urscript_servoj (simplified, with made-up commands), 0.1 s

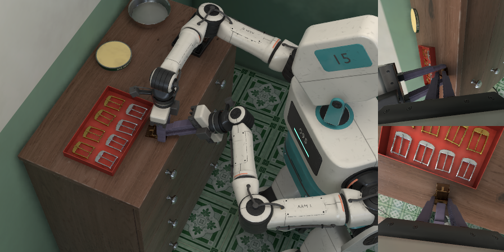R joints 102 49 -90 98 -82 97 81, 475 -249 867, 2 -1 -100, -53 -85 0, 40. L joints 85 -11 -91 97 -152 79 -8, 464 -243 879, 73 -45 -52, -44 27 -85, 10. Torso joints 212. Camera 744 803 2495, -18 -53 -83, -95 31 1
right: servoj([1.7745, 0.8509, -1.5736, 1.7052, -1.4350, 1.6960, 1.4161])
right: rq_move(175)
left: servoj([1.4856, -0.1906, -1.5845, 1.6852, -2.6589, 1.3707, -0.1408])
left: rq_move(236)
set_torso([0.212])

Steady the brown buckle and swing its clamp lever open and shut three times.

right: servoj([1.7694, 0.8491, -1.5741, 1.6985, -1.4204, 1.6984, 1.4100])
right: rq_move(253)
left: servoj([1.5056, -0.1851, -1.5698, 1.7058, -2.6401, 1.3870, -0.1404])
left: rq_move(231)
set_torso([0.210])
